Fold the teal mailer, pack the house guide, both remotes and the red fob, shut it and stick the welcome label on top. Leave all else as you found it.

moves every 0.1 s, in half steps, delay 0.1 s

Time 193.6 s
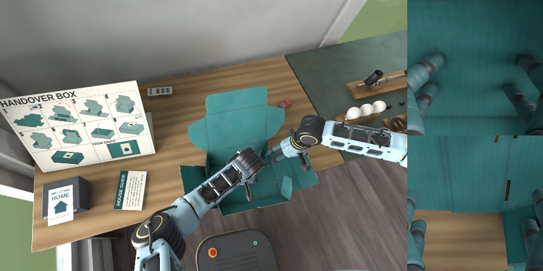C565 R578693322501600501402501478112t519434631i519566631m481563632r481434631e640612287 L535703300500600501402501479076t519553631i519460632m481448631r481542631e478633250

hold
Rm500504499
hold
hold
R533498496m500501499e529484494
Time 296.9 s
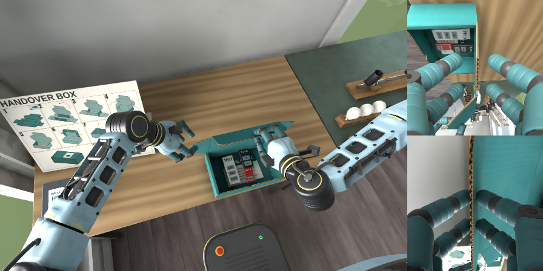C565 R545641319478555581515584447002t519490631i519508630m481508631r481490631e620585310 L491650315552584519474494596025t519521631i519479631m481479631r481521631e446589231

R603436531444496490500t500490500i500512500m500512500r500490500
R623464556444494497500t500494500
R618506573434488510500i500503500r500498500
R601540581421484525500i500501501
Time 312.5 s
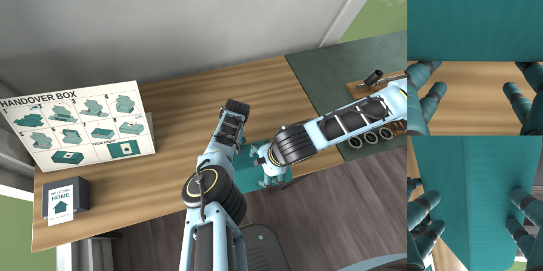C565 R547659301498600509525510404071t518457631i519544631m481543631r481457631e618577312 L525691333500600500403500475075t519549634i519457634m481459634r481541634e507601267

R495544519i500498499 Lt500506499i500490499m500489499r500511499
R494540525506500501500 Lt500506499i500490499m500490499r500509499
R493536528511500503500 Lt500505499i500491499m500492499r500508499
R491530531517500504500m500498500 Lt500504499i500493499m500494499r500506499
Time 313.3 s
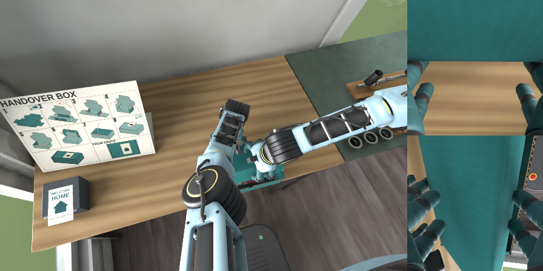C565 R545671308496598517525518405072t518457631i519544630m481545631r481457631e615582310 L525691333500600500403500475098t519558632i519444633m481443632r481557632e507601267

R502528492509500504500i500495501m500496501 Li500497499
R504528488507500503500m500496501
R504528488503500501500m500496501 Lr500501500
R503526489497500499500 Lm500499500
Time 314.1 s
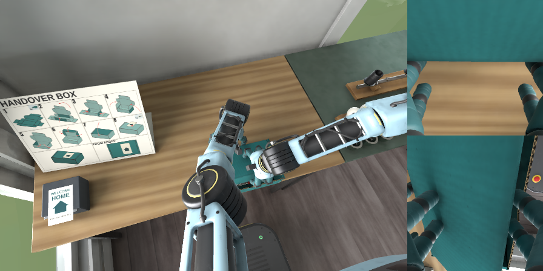C565 R545678306496598518525518405071t518456631i519542631m481543632r481455631e613587308 L525691333500600500403500475101t519559632i519442632m481441632r481559632e507601267

Ri500497500
R501508497494500499500t500503501i500497500
Rr500503501
Rt500504500i500494500m500494500r500507501
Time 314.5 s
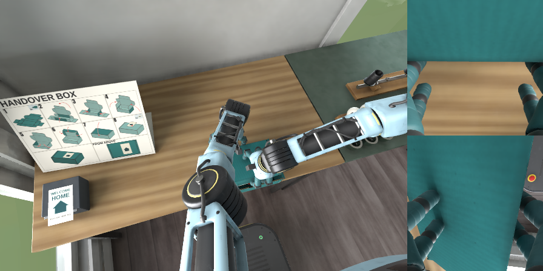C565 R546679305496599515525516404071t518456631i519543631m481543631r481456631e613588308 L525691333500600500403500475101t519559632i519442632m481441632r481559632e507601267

Rt500506500i500490500m500490500r500510500
R501506494494500499500
R505506485489498497500 Lm500501500
R507508477483498496500i500493499m500494499
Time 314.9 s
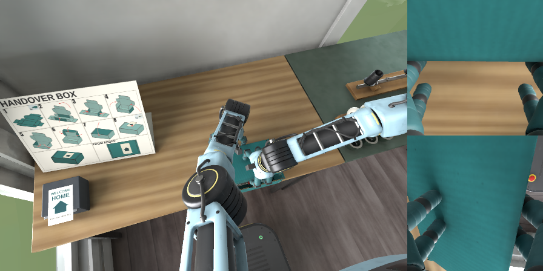C565 R545680305496599515525516404067t518458631i519541632m481541632r481458631e613588308 L525691333500600500403500475101t519559632i519442632m481441632r481559632e507601267

R507512470481498495500i500495499r500508500 Lr500499500
R507516470478500495500t500503500i500497499m500498499r500506500 Lt500501499i500498499m500498499r500501499
R507520472475500494500t500502500i500499500m500499500r500505500 L500496496
R505520478475500494500t500502500i500499500m500501500r500504500 Lt500501500
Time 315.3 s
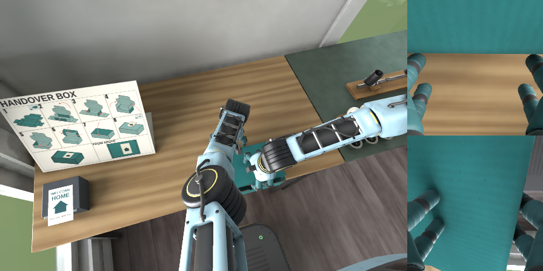C565 R546681302498600507525508404070t519455631i519541631m481541631r481455631e614588308 L525691333500600500403500475103t519560631i519441632m481441631r481559631e506601267

Ri500498500m500499500 Lm500499500r500501500
Rt500510501i500490500m500491500r500514501
Rt500515500i500483499m500483499r500521500
Rt500511500i500486499m500486499r500517500
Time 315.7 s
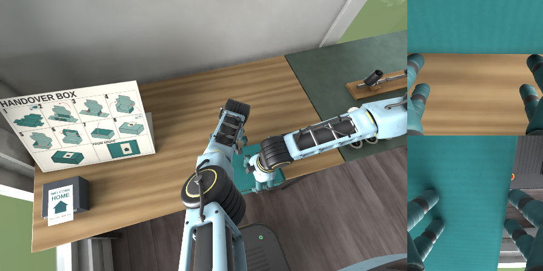C565 R547683300500600499526500403066t519457631i519539631m481539631r481458631e613590307 L525691333500600500403500475105t519561631i519440631m481439631r481560631e506601267

Rt500507500i500491499m500492499r500510499
R499500498500500500500t500492500i500512500m500512500r500489500
Rt500491500i500516500m500515500r500485500
Rt500489500i500514500m500513500r500487500
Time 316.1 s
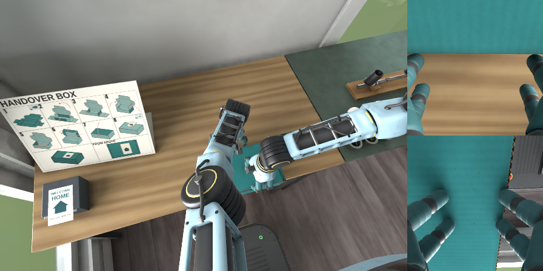C565 R547683300500600499526499403056t519462631i519535631m481535631r481465631e613590307 L525691333500600500403500475105t519561631i519440631m481439631r481561631e506601267

R501498497t500496500i500506500m500505500r500492500
Rt500499500i500501500r500497500
R502498496t500501500i500499500r500500501
R501500494499500498500r500502500 L500496493
R501508494496500498500
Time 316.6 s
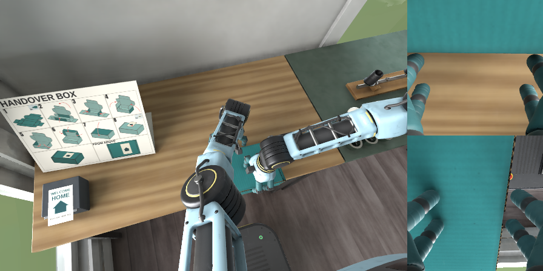C565 R547683300500600499526499403072t519456631i519544631m481543631r481455631e613590307 L525691333500600500403500475105t519561631i519440631m481439631r481561631e506601267

R501514494494500499500
R500514496494500499500
hold
hold
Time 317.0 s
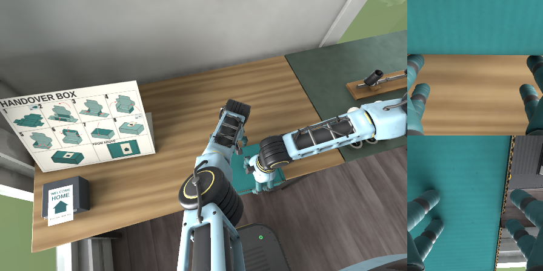C565 R547684299501600497525497403071t519456631i519543631m481543631r481455631e613591307 L525690333500600500403500475105t519561631i519440631m481439631r481561631e505602267

Rt500501501r500503501
Rt500502501 L499498498
hold
hold
R502496496t500499500i500502500m500502500r500501500 L498466504t500489500i500512500m500512500r500488500
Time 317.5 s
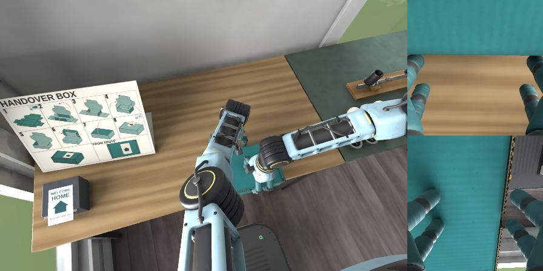C565 R547684299501600497525497403071t519456631i519543631m481543631r481456631e613591306 L525690333500600500403500475105t519561631i519440631m481439631r481561631e505602267

R501486494 L495434510
R501474497 L491404515t500489500i500512500m500512500r500488500
R499462498t500499500r500499500 L483392510501502502500t500489500i500511500m500511500r500489500
R504458502500508500500 L454404486502510508500t500489500i500512500m500512500r500488500
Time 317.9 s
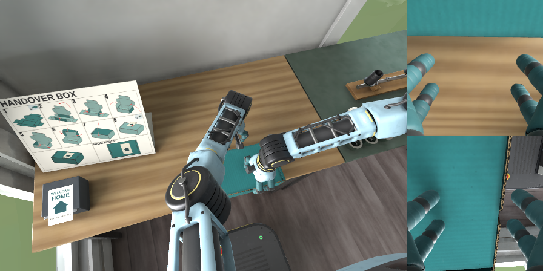C565 R547682299501600496525496403073t519456631i519545631m481545631r481456631e613590307 L525681335500600501403500475081t519549631i519452631m481451631r481549631e500601267

R508458505500514500500 L420426458505518516500t500489500i500512500m500512500r500488500
R513466511500526500500r500499500 L391456429506526522500t500489500i500512500m500512500r500489500
R514474515499534498500 L373478411507532524500t500489500i500512500m500512500r500488500
R518484517501540497500 L365492402507536526500t500489500i500511500m500512500r500489500e367494413
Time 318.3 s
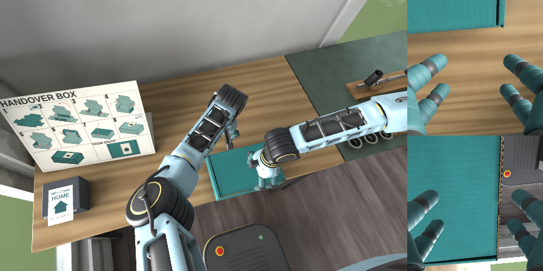C565 R548676301500600496517496402074t519455631i519545631m481545631r481456631e616587308 L512669329492600505401493485053t519535632i519465631m481464631r481536631e483602262

R521490522501546497500 L363496399508536528500t500494499i500509499m500509499r500491499
R525494525502550499500 L365498398508536528500t500496500i500504500m500504500r500496500
R527494525502554499500 L365498398508536528500t500493498i500510498m500510498r500490498
R528494527502554499500 L365500398508536528500t500486496i500519494m500519494r500481494
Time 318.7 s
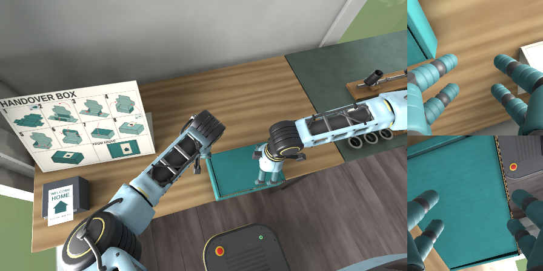C565 R552674304501600496491496400074t519455631i519545631m481545631r481455631e620587309 L490668314479597513402479503036t519526631i519474631m481474631r481526631e462600247

R528494527502556499500e526494500 L365498398508536528500t500501500i500499500m500499500r500501500
R527494528502556499500 L366498399508536528500
R527494528502556499500 L366498399508536528500r500510503
R527494528502556499500 L367498401508536528500
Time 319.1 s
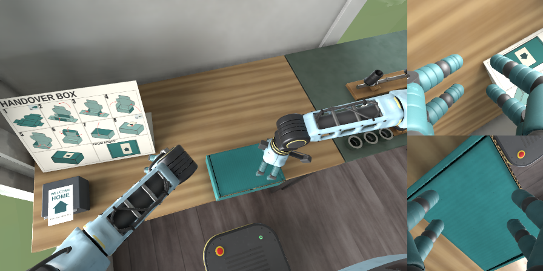C565 R555673308500600497465497406074t519455631i519545631m481545631r481455631e625586309 L471668301470593522408465519027t519523630i519480630m481479630r481521630e447593228

R528494527502556499500 L367498401510536527500
R529494529503556501500 L367496401510536527500
R529494529504554500500 L367496401510536527500
R529494529503554498500 L366496399510536527500
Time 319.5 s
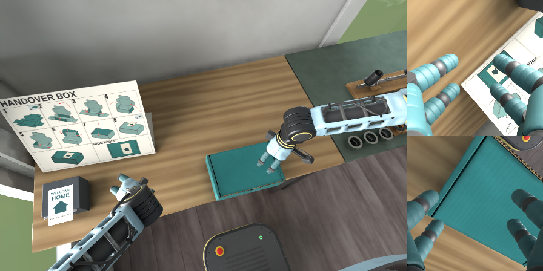C565 R559672313500600498438498422074t519455631i519545631m481545631r481455631e629586308 L449668286462586534420451534035t519526631i519475631m481475631r481525631e440580209

R527492528502554499500 L366496399510536527500
R527494528502554499500 L364498400511536529500
R526494527502552499500 L365496402511536529500
R524494523502548499500 L367496401511536529500
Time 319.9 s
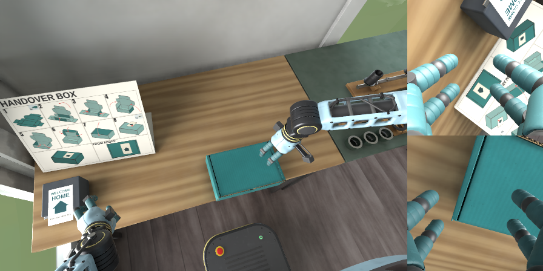C565 R563671318500600499417499444074t519455631i519545631m481545631r481455631e633586307 L427667270457577547436437545035t519526631i519475631m481474631r481525631e439566196

R521496520502542499500 L369498402510534527500
R519496516500536500500e512494500 L382500408507532524500
R516496514500528500500 L403500421505528520500
R512496509500518500500 L437498447503520512500
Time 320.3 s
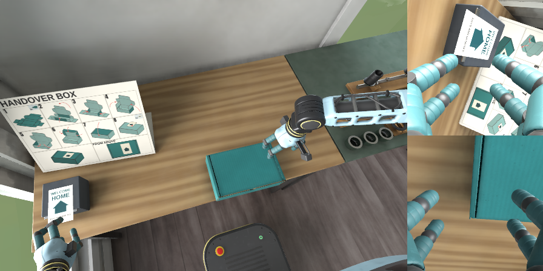C565 R567671322500600500405500468074t519455631i519545631m481545631r481455631e636586307 L403667254457567561458425552035t519526631i519475631m481474631r481525631e440561192

R508498505
hold
L501498497
hold
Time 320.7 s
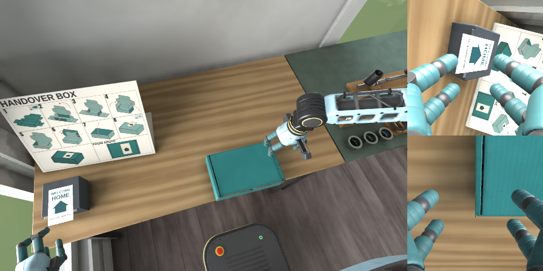C565 R568670323500600500403500474074t519455631i519545631m481545631r481455631e637585307 L397667249458565564464424554035t519526631i519475631m481474631r481525631e440561192

hold
Rt500512500i500488500m500488500r500512500 L492526510509514506500t500495500i500504500m500504500r500495500
L485552521517530508500
Rt500512500i500488500m500488500r500512500 L479578531523544511500t500495500i500504500m500504500r500495500
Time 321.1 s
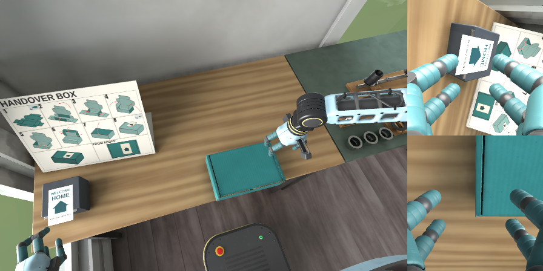C565 R568670323500600500403500474064t519461631i519540631m481540631r481460631e637585307 L396669250459563567467422553031t519524631i519476631m481476631r481523631e440562192

Rt500511500i500488500m500488500r500512500 L480586536523548511500t500499500i500501500m500502500r500499500e520652570
Rt500504499i500495499m500495499r500505499 L486578539519540507500t500495499i500508498m500508498r500491498e531644573
Rt500511498i500484497m500484497r500516497 L492560545512528504500t500498500i500502500m500503500r500499500e539620568
Rt500503499i500496499m500496499r500504499 L494542548t500493498i500511497m500511497r500488496
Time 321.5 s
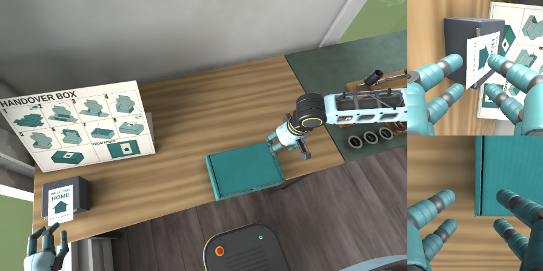C565 R568670323500600500403500474041t519472631i519529631m481529631r481471631e637585307 L392680255472553581482415549024t519520631i519479631m481480631r481519631e442583202

Rt500510498i500486497m500486497r500515497 L494532544t500501501i500499501m500499501r500502501
Rt500498501i500503501m500503501r500497501 L495520531r500503501
L499510517t500503501
L500502507501498502500
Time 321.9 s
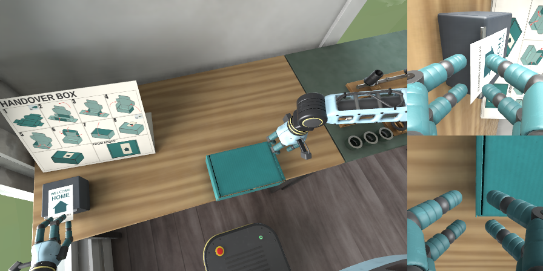C565 R568670323500600500403500474024t519479630i519519629m481519629r481482629e637585307 L391687262478550583486414549018t519518631i519483630m481484630r481516630e447596210

Ri500503501r500496501
hold
hold
hold
hold
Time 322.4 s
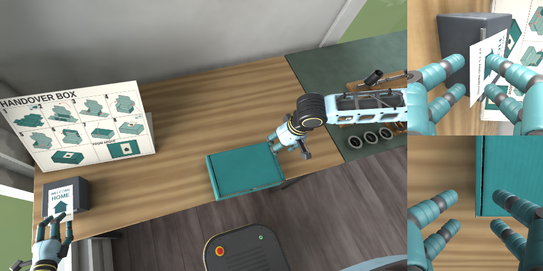C565 R568670323500600500403500474035t519475631i519525631m481525631r481475631e637585307 L391687263477550583486413548021t519519631i519481631m481481631r481519631e448598210

R503500501 L506498501
hold
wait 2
Lt500497500i500503500m500503500r500496500
Lt500495500i500505500m500504500r500495500
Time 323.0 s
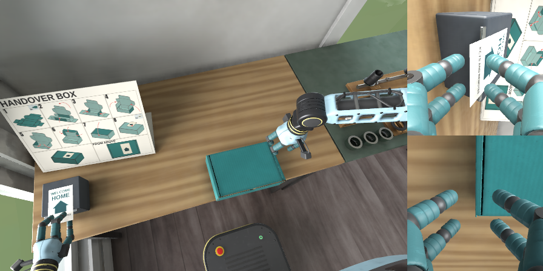C565 R568670323500600500403500474035t519475631i519525631m481525631r481475631e636585307 L391687263477550583486413548021t519519631i519481631m481482631r481519631e448597210

Lm500505500r500495500
Lt500495500i500505500m500504500r500495500
Lt500495500i500505500m500504500r500495500
Lt500495500i500505500m500504500r500495500
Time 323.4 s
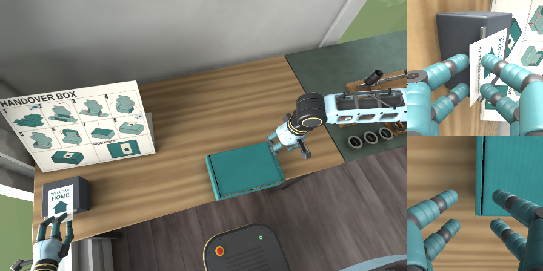C565 R568670323500600500403500474035t519475631i519525631m481525631r481475631e636585307 L391687263477550583486413548010t519513631i519487631m481486631r481513631e448597210

Lt500495500i500505500m500504500r500495500
Lt500495500i500505500m500504500r500495500
L502496499t500495500i500505500m500504500r500495500
L502482499t500500499i500505500m500505500r500499500
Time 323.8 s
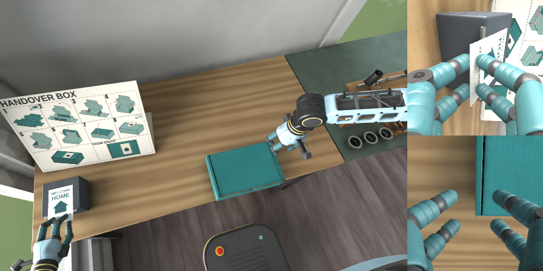C565 R568670323500600500403500474035t519475631i519525631m481525631r481475631e636585307 L391687263477550583486413548001t519508631i519491631m481490631r481508631e448597210

L502462499t500497498i500504498m500503498r500496498
L500432500t500492496i500511494m500510495r500488494
L504406500t500488495i500516491m500515492r500482490
L519386500t500488494i500518490m500517491r500481490
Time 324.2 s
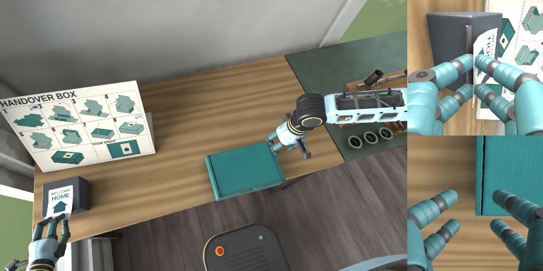C565 R568671323500600499403500474035t519475631i519525631m481525631r481475631e636585307 L391681264476550583486413548000t519506630i519494631m481493630r481506631e444591208

L544380506r500483491
L583404520
L619438530
L646470539
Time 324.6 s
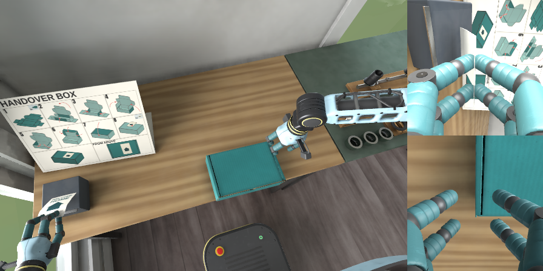C565 R568670323500600500403500474035t519475631i519525631m481525631r481475631e636585307 L398665265476550583486414548000t519505630i519494631m481493630r481505630e439571198

L661490540
L666498541500504500500
L666502541
L666502541
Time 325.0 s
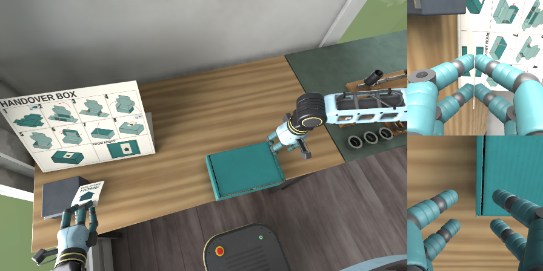C565 R568671323500600499403500474035t519475631i519525631m481525631r481475631e636585307 L422663272476550583487413548000t519505630i519494631m481493630r481505630e440566194

R503498498 L665502540
L665502540
L664502538
L662502539e507570550
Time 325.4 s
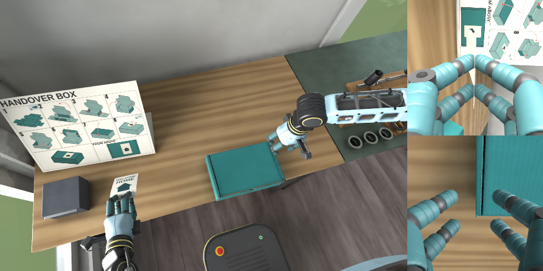C565 R568670323500600500403500474035t519475631i519525631m481525631r481475631e636585307 L448663278477550583487413548000t519505630i519494631m481493630r481505630e439570197

L664502538e512578561
L663502541500502500500
L663502541
L664502538
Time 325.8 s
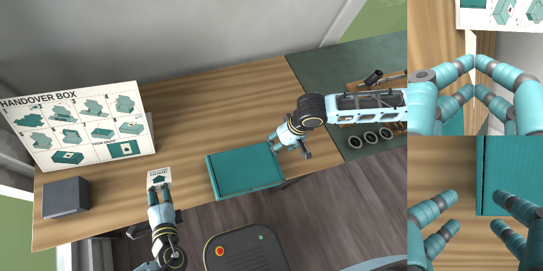C565 R568670323500600500403500474035t519475631i519525631m481525631r481475631e637585307 L474664285477550584487413548000t519505630i519494631m481493630r481505630e441582206

L664502538
L664502538500502500500
L662502539
L662502539e596590580
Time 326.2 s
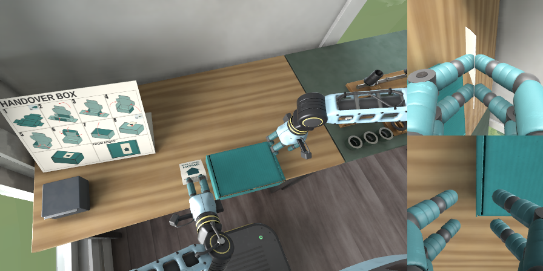C565 R568670323500600500403500474035t519475631i519525631m481525631r481475631e637585307 L500665292477550584488413548000t519505630i519494631m481493630r481505630e449599218

L662502539
L662502539
L661502537499502498500
L647500534
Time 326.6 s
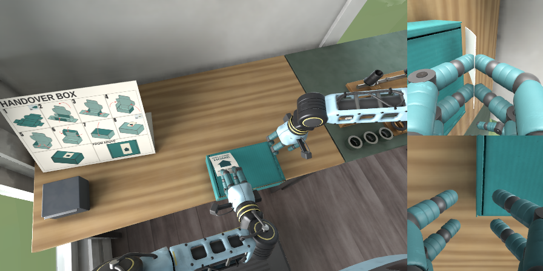C565 R568670323500600500403500474035t519475631i519525631m481525631r481475631e637585307 L526665299477550584488413548000t519505630i519494631m481493630r481505630e466613230

L630498528
L590498520
L550498509
hold
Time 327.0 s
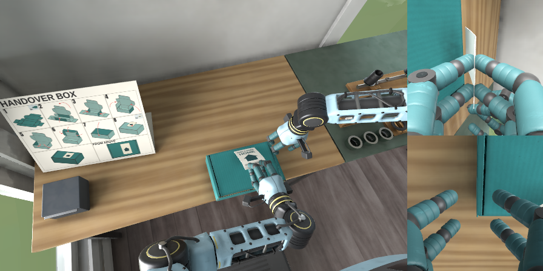C565 R569670323500600499403500474035t519475631i519525631m481525631r481475631e637585307 L545666303478550584488413548000t519505630i519494631m481493630r481505630e485621237

hold
hold
hold
hold
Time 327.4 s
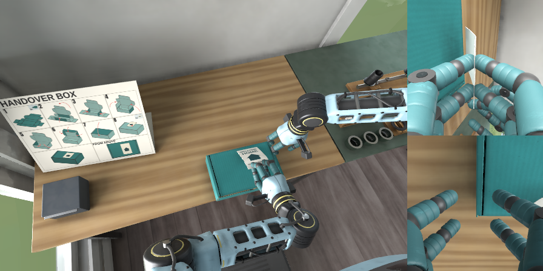C565 R568670323500600499403500474035t519475631i519525631m481525631r481475631e637585307 L546665303478550584488414549000t519505630i519494631m481493630r481505630e487621238

hold
L496500498t500490496i500518490
L496502498
hold
hold
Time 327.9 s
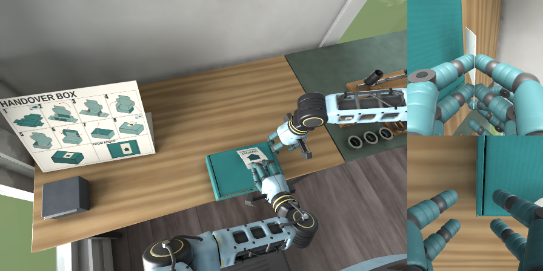C565 R568670323500600499403500474035t519475631i519525631m481525631r481475631e637585307 L546666304478550584488414549000t519505630i519494630m481493630r481505630e486621238

hold
R480500494 L500522493
R459502490500502500500 L502544487497500499500t500492496i500515492m500514493r500487493
R432502485 L503554482494500499500t500494497i500513493m500512494r500489495
R416502481 L502550480491500496500i500511494m500510495r500491495
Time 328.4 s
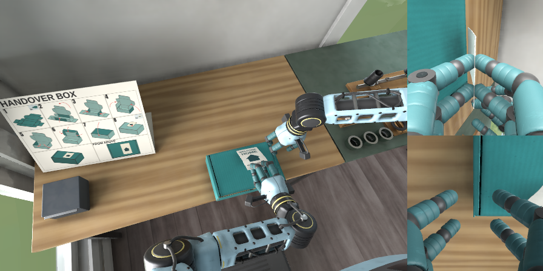C565 R566671323500600499403500474035t519475631i519525631m481525631r481475631e634586307 L546669303478550584488414549000t519505630i519494631m481493630r481505630e487621237

R406502480 L504544479488500496500t500495498i500510495m500509496r500492496
R403504480 L505542481485500495500t500495498i500509495m500508496
R413502481 L504538483481500495500t500496499i500509496m500507497r500493497
R427506484 L502534487478500495500e499498506
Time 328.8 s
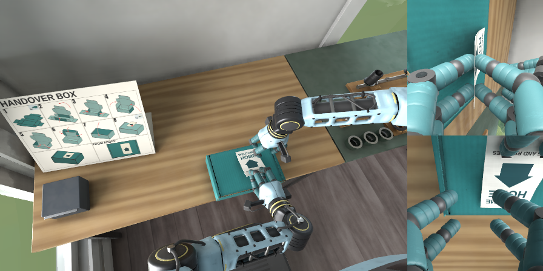C565 R552671320501600499403500475035t519475631i519525631m481525631r481475631e622589308 L547677300479555581486417554000t519506631i519494630m481493630r481505630e489623235

R453526484 L502524492481500495500i500508496
R476550487 L501512494t500496498m500506497
R494560490 Lr500494497
R501556490
